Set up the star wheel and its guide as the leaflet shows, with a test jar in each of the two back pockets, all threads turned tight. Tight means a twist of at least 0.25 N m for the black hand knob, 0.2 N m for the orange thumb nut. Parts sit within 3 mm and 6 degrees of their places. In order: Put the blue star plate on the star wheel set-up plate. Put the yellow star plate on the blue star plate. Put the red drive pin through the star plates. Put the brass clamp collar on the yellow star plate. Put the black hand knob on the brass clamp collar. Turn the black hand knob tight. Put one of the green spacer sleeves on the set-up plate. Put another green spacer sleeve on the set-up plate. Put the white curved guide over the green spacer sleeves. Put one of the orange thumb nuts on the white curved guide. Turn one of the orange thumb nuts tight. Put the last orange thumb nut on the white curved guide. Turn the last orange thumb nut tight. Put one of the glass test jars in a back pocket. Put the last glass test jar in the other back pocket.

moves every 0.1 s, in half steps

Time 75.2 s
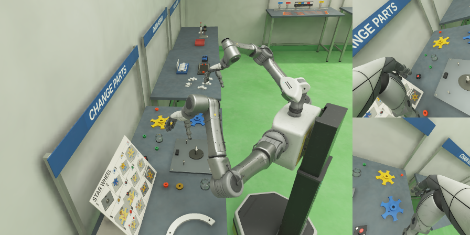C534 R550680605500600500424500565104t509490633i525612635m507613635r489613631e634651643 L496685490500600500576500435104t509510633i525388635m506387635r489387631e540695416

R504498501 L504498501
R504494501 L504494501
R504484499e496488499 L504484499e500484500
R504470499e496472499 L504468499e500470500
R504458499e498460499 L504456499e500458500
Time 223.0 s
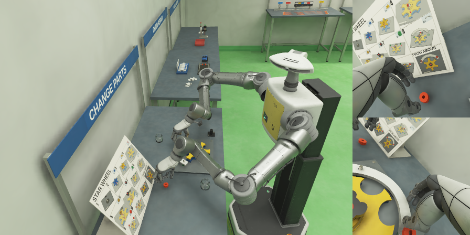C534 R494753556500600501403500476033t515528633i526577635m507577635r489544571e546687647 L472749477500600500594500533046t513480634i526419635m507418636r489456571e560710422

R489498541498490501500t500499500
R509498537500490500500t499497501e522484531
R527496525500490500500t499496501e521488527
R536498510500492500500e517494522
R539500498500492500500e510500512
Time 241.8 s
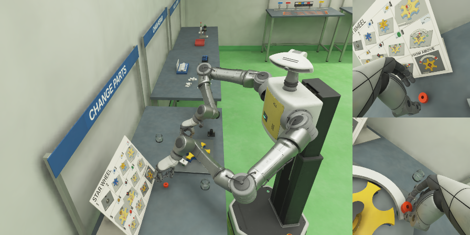C534 R505753564500600500403500526008t516534633i526571636m505546626r489546560e541676641 L473749478500600499594500533046t513480634i526419635m507418636r489456571e559710422

Ri499501500m500502500
Rt500501500i499501500m500503501
Rt500500499i500503500m500506502
Rt499495500i500505500m499518507r500499503
Rt498490501i500507500m500526509r500499506
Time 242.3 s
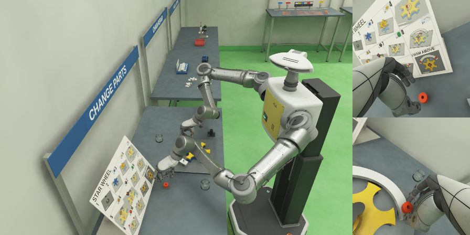C534 R505754563500600500403500526013t516531632i525575636m505547624r489546561e541676640 L473749477500600499594500533046t513480634i526419635m507418636r489456571e559710422

Rt498490501i500507499m501537511r500499507
Rt499495501i500503499m502540511r500499506
Ri500500499m502543511r500499505
Ri500498500m504547509r500498504
Rm505547509
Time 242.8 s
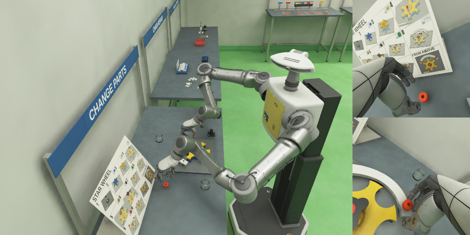C534 R506753563501600500404500526029t514523634i525580635m506557625r489544570e541676640 L473749477500600500594500533046t513480634i526419635m507418636r489456571e559710422

Rm505548510
Ri500498500m505549510
Rm505551511
Rm501511503
Rm497481500
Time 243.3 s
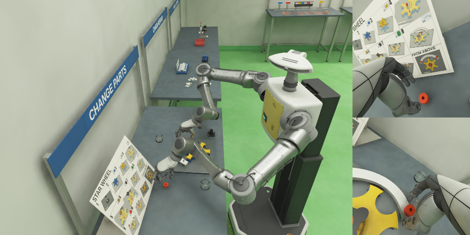C534 R503754561500600500403500526052t514523634i525578635m510604636r489543571e540676639 L472750477500600500594500533046t513480634i526419635m507418636r489456571e559710422

Rm496476499
Rm498483498
hold
Rm500497500
hold
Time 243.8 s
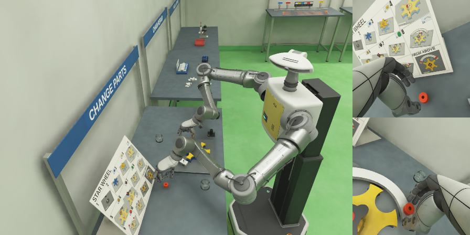C534 R504753562500600500403500526040t514523634i525578635m507580635r489543571e540676640 L473749477500600500594500533046t513480634i526419635m507418636r489456571e560710422

R500500500
hold
R502498501
hold
hold
R500478500t499496500i500504500m500504500 L502522501
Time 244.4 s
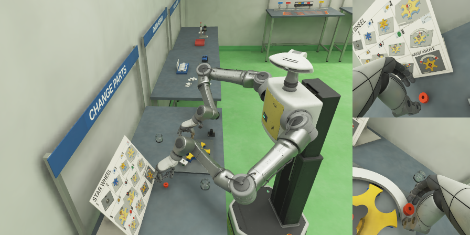C534 R504754562500600500403500526039t514523634i525578635m507579636r489543571e540676640 L472749477500600500594500533046t513480634i526419635m507418636r489456571e560710422

R494460502500498500500t499493500i500508500m500507500 L502544501
R475456508500490500500t498490500i500510500m500509500 L502556501
R452466515500482500500t499493500 L502550501
R424474525500472500500e518472524 L502540501
R403478532500462500500e519470528 L502526501t500497500i500501500m500502500
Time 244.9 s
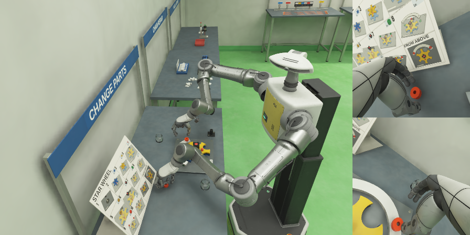C534 R494745565500600500401500514058t513513634i525588635m507588636r489543571e543669644 L472761477500600500594500533046t513480634i526419635m507418636r489456571e562716424

R392482535498454501500e517476522 L502512499t501494500i500505500m500506500
R390486538498452501500e510486512
R394490537499454502500e502490501 Lt501495500i500505500m500506500
R397488533499460502500e492488486 Lt501495500i500505500m500506500
R418490527499472502500e488492481 Li500505500m500506500
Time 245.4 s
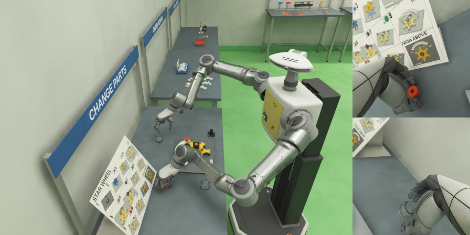C534 R466742574501600500403501474059t512513634i525589635m507588636r489543571e545663646 L472763478500600500594500533031t515473634i526425635m507426636r489456571e562717424

R441492518499482502500e485498477 Lt501496500i500505500m500506500
R469494509e492500488 Lt501496500i500505500m500506500
R490496503e493502490 Lt501496500i500505500m500506500
Lt500500499i500505500m500501499
Li500505500
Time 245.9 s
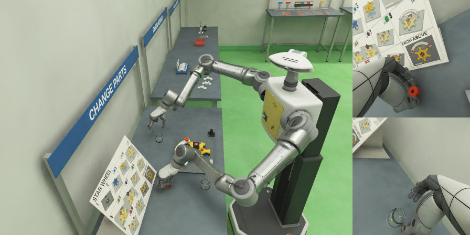C534 R458741576500600500406500467059t512513634i525589635m507588636r489543571e544662644 L472763477500600500594500533022t515470635i526432636m507433636r489456571e562717424

Lt501492498i499502499m500505498r500500499
Lt502484496i499504498m500508497r500500497
Lt501486497i499502498m500506498
Lt501486497i499505498m499507497r500500497
Lt501487497i499506498r500500497
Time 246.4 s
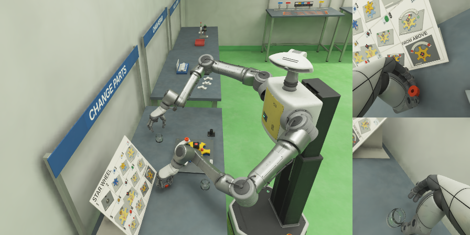C534 R458741576500600500406500467059t512513634i525589635m507588636r489543571e544662644 L472763477500600500594500533019t515468634i526432635m507434635r489456568e562717424

Lt501487497r500500497
Lt501487497r500500497
Lt501487497r500499497
Lt501487497r500499497
Lt501487497r500499497
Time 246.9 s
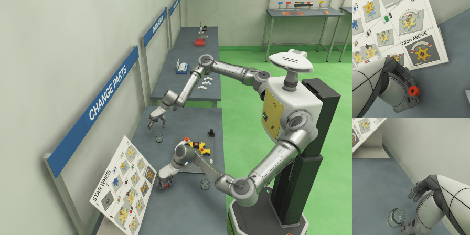C534 R458741576500600500406500467059t512513634i525589635m507588636r489543571e544662644 L472763477500600500594500533019t515468634i526432635m506434635r489455563e562717424

R504498499 L502498501t501487496m500508497r500499497
R506498498 Lt501487496
Lt500487496r500499499
Lt500487497
Lt500487497
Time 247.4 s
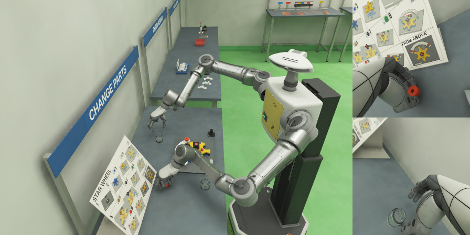C534 R458741576500600500406500467059t512513634i525589635m507588636r489543571e544662644 L472763478500600500594500533019t515468634i526432635m507434635r489454561e562717424

Lt500487497
L505484503t500487496
L509462508500496500500t500487496
L517446522500490500500t500487496
L532446544500484500500t500486496e476488524
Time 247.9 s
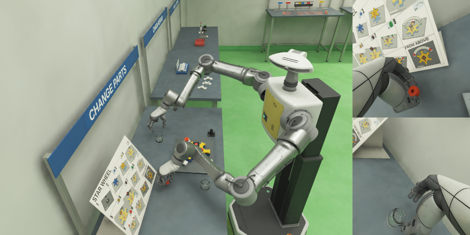C534 R458741576500600500406500467059t512513634i525589635m507588636r489543571e544662644 L474757480500600500593500536019t515468634i526432635m507434635r489454561e561715425

L549454571500476500500t500485496i499507499m500508497
L567464595500468500500t500483495i499508498m500509496
L575470609500464500500t501481495m500510496
L579478614499464498500t501481495e461510600
L571486602499470498500t501482495e449452572
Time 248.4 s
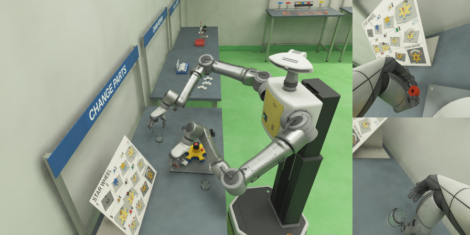C534 R458741576500600500406500467059t512513634i525589635m507588636r489543571e544662644 L490748503499600500580500560018t515468634i526432635m507434635r489454561e553718442

L556490579499480498500t500482494i498508497e446414542
L537494547499488498500t500482494e460424525
L518496519t501482494e481464514
Lt500482495e495488504
Lt500482495
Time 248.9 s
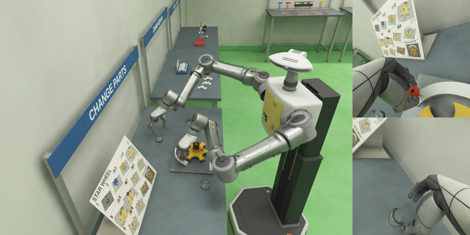C534 R458741576500600500406500467059t512513634i525589635m507588636r489543571e544662644 L498747514500600500574500568018t515468634i526432635m507434635r489454561e545705448

Lt500482495
L504504499t500482495i499508498
L505512496503500503500t500481495e501498491
L505518494t500481495e500492487
L505516494t500482494e498488492
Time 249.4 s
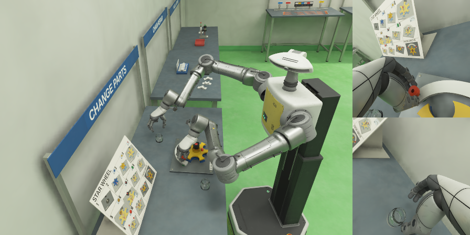C534 R458741577500600500406500467059t512513634i525589635m507588636r489543571e544662644 L498750514498600501574500568018t515468634i526432635m507434635r489454561e546705446

L503514497t500482494m499511495e497488497
L501512498t500482494e497486497
L501514498t500482495e498492501
Lt500481495m499509497e500498500
Lt500481495
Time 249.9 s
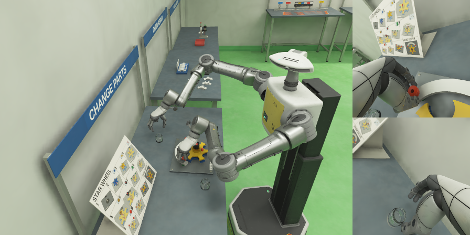C534 R458741577500600500406500467059t512513634i525589635m507588636r489543571e544662644 L498751514498600501574501568018t515469634i526433635m507436634r489454561e545701446

Lt500481494
Lt501481494i499506498m500508497
Lt500480494
L503508497t500481494e496492501
L501506498t500481494e494484502
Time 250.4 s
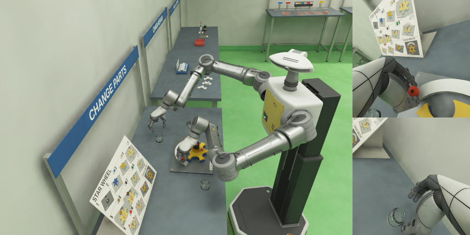C534 R458741576500600500406500467059t512513634i525589635m507588636r489543571e544662644 L498751514498600501574501568018t515469634i526434634m506436634r489454561e545700446

Lt500481494e494482502
Lt500481494e496482499
Lt500480494e496482499
L503506497t500481494e496482499
Lt500481494e496482499
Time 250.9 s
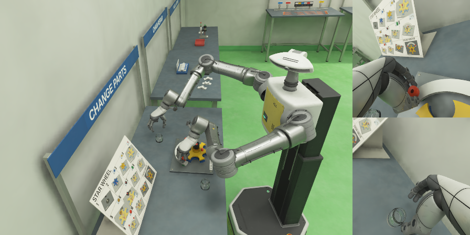C534 R458741577500600500406500467059t512513634i525589635m507588636r489543571e544662644 L498751514498600501574501568018t515469634i526434634m506436634r489454561e543695445

L505506496t500481494e496484501
Lt500480495e496484501
Lt499484496m500508496e495480504
L506498500t499487497i498506499m500508497e495478504
L505496503t499488497m500507497e495484506
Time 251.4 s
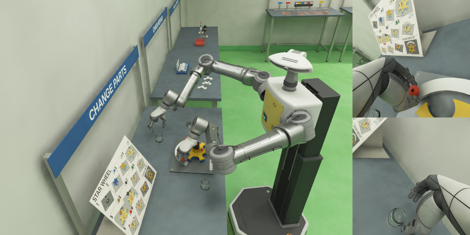C534 R458741577500600500406500467059t512513634i525589635m507588636r489543571e544662644 L498753514498600501574501568018t516467634i526431636m507434635r489454561e542690445

L503498503t499486496i498508498m500508497
L501498502500500500500t499485496i498510497m500510496
Lt499483495i498511497m500511495
L500498500t499483495
L499498498t499483495i498510497
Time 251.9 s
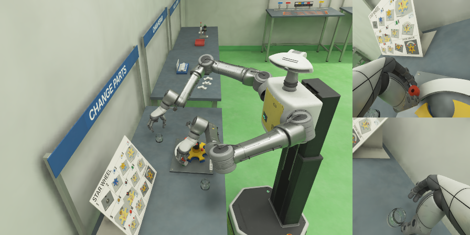C534 R458741576500600500406500467059t512513634i525589635m507588636r489543571e544662644 L498753514498600501574501568018t516468634i526432636m507435635r489454561e542689446

Lt499483495
L501498496t499482495
L503498495t499482495m499510496
L505498494t499482494i499509497
L507498496t499482494m499509496
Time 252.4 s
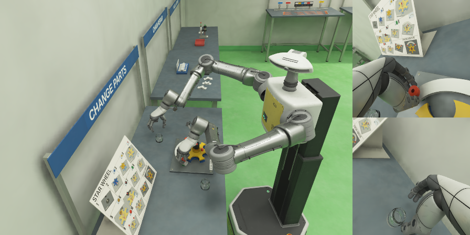C534 R458741577500600500406500467059t512513634i525589635m507588636r489543571e544662644 L498753514498600501574500568018t515468634i526432635m507436635r489454561e542689445

L508498498t499484496i499507498m500508497
L506498500t499483495i498508497m500509496
L507498502t499482495i498509497
L505498503t499483495
L503498503t499483495i498510497
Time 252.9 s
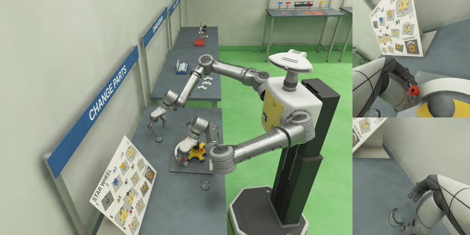C534 R458741576500600500406500467059t512513634i525589635m507588636r489543571e544662644 L498752514498600501573501568018t516467634i526431635m507434635r489454561e542689446

Lt499483495
L501502502t499483495
L500502500t499483495m499511495
Lt499483495
L501498498t499483494
Lt499483494
Lt499483494
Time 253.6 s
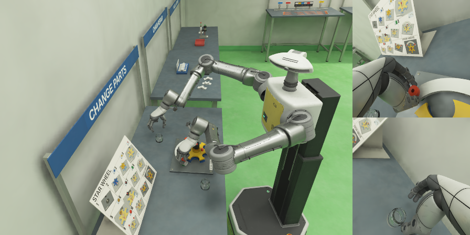C534 R458741576500600500406500467059t512513634i525589635m507588636r489543571e544662644 L498753514498600501574501568018t516468634i526432635m507435635r489454561e542689446

L504498499t499482495m500510496
Lt499482495
Lt499482495
Lt499482495
Lt499482494
Lt499483494
L504498499500510500500t501472490i497514495m499515493
L504498499500528500500t503462483i496520492m498520489
L502498499500550500500t503461483e511482461
L501498498502570499500t503462482
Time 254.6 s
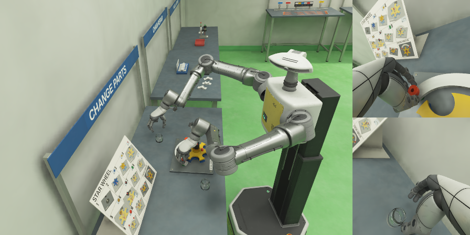C534 R458741577500600500406500467059t512513634i525589635m507588636r489543571e544662644 L498753514499600501585501553014t516466634i525432635m501440633r489454561e543687442

L501498496502582501500t502462482i497522491e526474429
L501498496502586501500t502463483i497523491
L499498496500586500500t501463483e530470434
L499498498500586500500t501464483i496524490
L499498498502586499500t501463483
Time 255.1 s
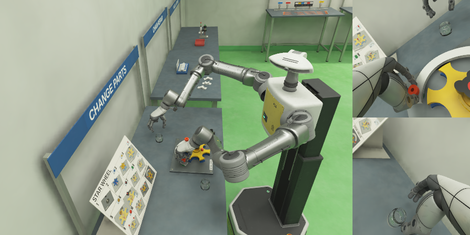C534 R458741576500600500406500467059t512513634i525589635m507588636r489543571e544663644 L498753514500600501598500481013t516465634i527431635m501442632r489454561e550680425

L500498500502588499500t501463482e519458467
L500498500502578501500t500463482
L500498500502562501500t500463483i495524490
L502498501502542499500t499480493i497512496m503509495
L502498501t500501500i500501500m500500501
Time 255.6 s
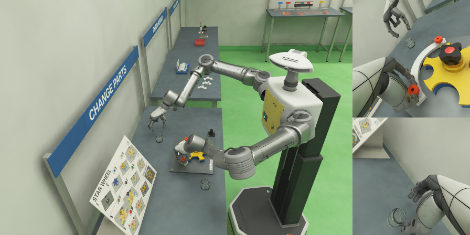C534 R458741576500600500406500467059t512513634i525589635m507588636r489543571e544662644 L497753513501600502569501428013t516466634i526431635m501442632r489454561e552669421

Li501500500m500499500
L504498499500500500500i501499500
L504498499t500499500i500499500m500499499
Lt500500499i500499500m500498500
Lt499505500i499496500m500493501r500501503
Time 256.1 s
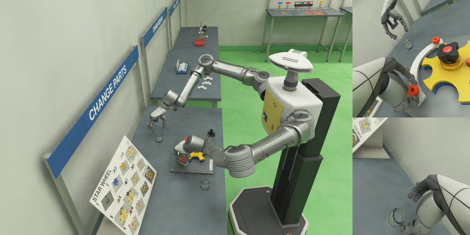C534 R458741576500600500406500467059t512513634i525589635m507588636r489543571e544662644 L498753513501600502568501426018t516468633i527429636m501438633r489454561e552668421

Lt499509500i499491499m503486502r500501506
Li499493500m505483502r500503507
Lt499504501i499497500m504490502r500502507
Li499502500m503497500
Lt500499500m502501500r500500503
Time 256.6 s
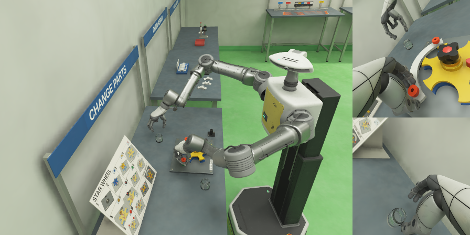C534 R458741576500600500406500467059t512513634i525589635m507588636r489543571e544662644 L498753514501600502568501426037t514476634i526423635m505423635r489457570e552668421

L500498506
L496494516497500503500
L490494516497498503500
L482496503498494501500
L475498495500492500500
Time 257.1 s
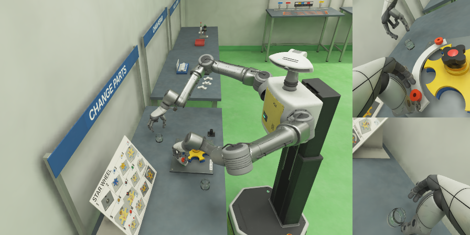C534 R458741576500600500406500467059t512513634i525589635m507588636r489543571e544662644 L495752515501600500570500428040t514479634i525424635m507423635r489457571e550669424

L470498497500492500500t501496500
L471498507499492502500t501494499
L477498520499490502500t501493499e483504528
L488498531500490500500t501492499
L499498538500490500500
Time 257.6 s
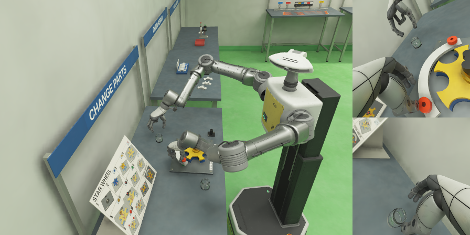C534 R458741576500600500406500467059t512513634i525589635m507588636r489543571e544662644 L488753518500600499575499434038t514477634i525424635m507423635r489457571e548669429

L512498540500490500500t501494500
L533498540502490499500
L539498517501490502500
L538498495501490502500t500503500
L530500476500490500500t499504500
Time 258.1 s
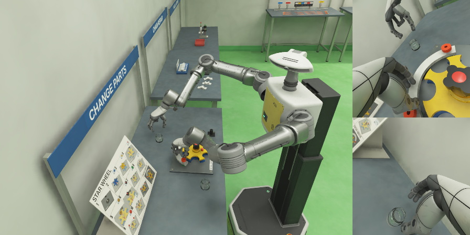C534 R458741577500600500406500467059t512513634i525589635m507588636r489543571e544662644 L495752523500600500580500441033t515473634i525424635m507423635r489457571e547673430

L521500466502492499500
L508500466500492500500
L498500465500490500500
L487500464500490500500t500503500
L480500468500492500500
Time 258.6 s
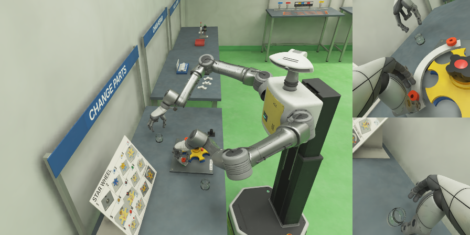C534 R458741577500600500406500467059t512513634i525589635m507588636r489543571e544662644 L496753516500600501585500448039t514479634i525424635m507423635r489457571e551675423

L475500478498492501500t500498500e495490506
L472498490498492501500t501496500
L472496504500492500500
L475496514500490500500t501495500
L480498525500490500500t501494499
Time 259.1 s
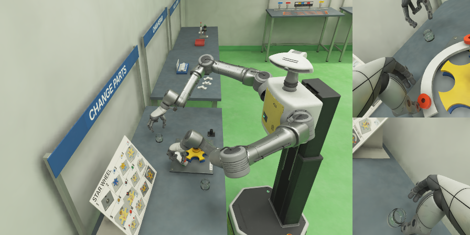C534 R458741576500600500406500467059t512513634i525589635m507588636r489543571e544662644 L488753514500600500589500455041t513481635i525424635m507423635r489457571e549674426

L488498535500492500500t501492499
L503498543501492502500t502491499
L521498548501490502500
L524496532500490500500
L515496514t500502500
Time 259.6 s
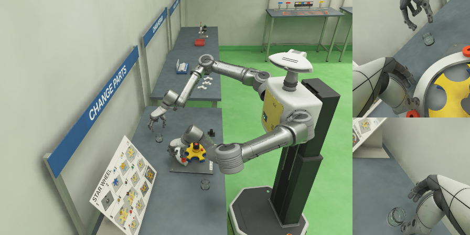C534 R458741577500600500406500467059t512513634i525589635m507588636r489543571e544662644 L490752523500600500592500461031t515471634i525424635m507423635r489457571e545676433

Lt499504500
hold
hold
hold
L519498494501496502500
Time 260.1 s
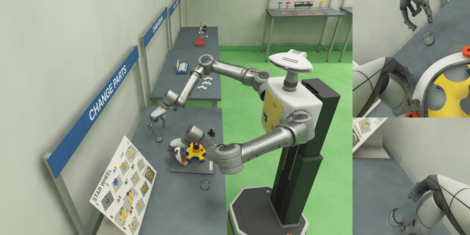C534 R458741576500600500406500467059t512513634i525589635m507588636r489543571e544662644 L490753523500600500592500461035t514475634i525424635m507423635r489457571e545677433

L534498488501494502500
L535500479500492500500
L525500472499490498500e511498480
L512500465499490498500t499503501e511494480
L502500464500492500500t499504501e509494483
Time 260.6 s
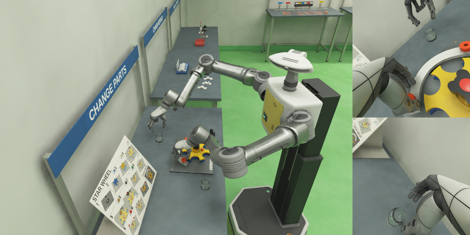C534 R458741577500600500406500467059t512513634i525589635m507588636r489543571e544662644 L496753518500600500595500469037t514477634i525424635m507423635r489457571e548677428

L491500465500492500500e507498488
L484500469500492500500
L477498478500492500500
L473498487500492500500t501496500
L473498500498490501500
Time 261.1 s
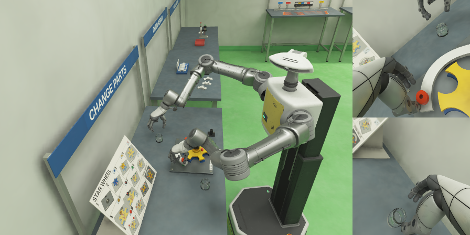C534 R458741576500600500406500467059t512513634i525589635m507588636r489543571e544662644 L491753512501600500597499476040t514479635i525424635m507423635r489457571e549677426

L474498512498490501500t501494500
L476496524501490502500t501493499
L484496536501492502500t502491499
L501498544501492502500
L517498543500490500500
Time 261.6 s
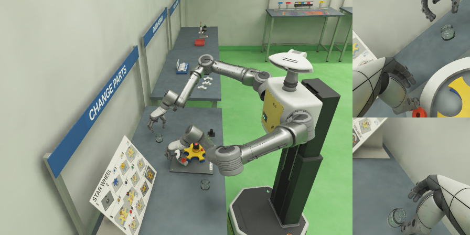C534 R458741576500600500406500467059t512513634i525589635m507588636r489543571e544662644 L487753519500600500599500484032t515472634i525424635m507423635r489457571e545678433

L530498524500488500500t500501500e490504522
L537498505500490500500t500503500e496502507
L536500487500490500500e504504493
L530500476500492500500e509506483
L520498469500492500500t499503500e511502480
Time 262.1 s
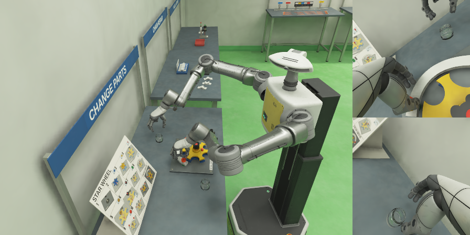C534 R458741577500600500406500467059t512513634i525589635m507588636r489543571e544662644 L495753519500600500600500492033t515473634i525424635m507423635r489457571e545679434

L512500463500490500500t499504501e510500478
L501500462500490500500
L491500465500492500500
L481498472500492500500
L477500480500492500500t501496499
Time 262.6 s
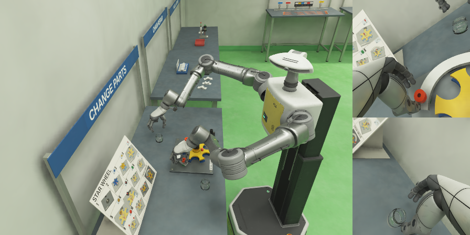C534 R458741576500600500406500467059t512513634i525589635m507588636r489543571e544662644 L493753511500600500600500501040t514480635i525424635m507423635r489457571e548679429

L475498493500492500500t501495499
L471498502500490500500t501494499
L472498517500490500500t501493499
L475498528500490500500t502491499
L490498543500490500500t501492499
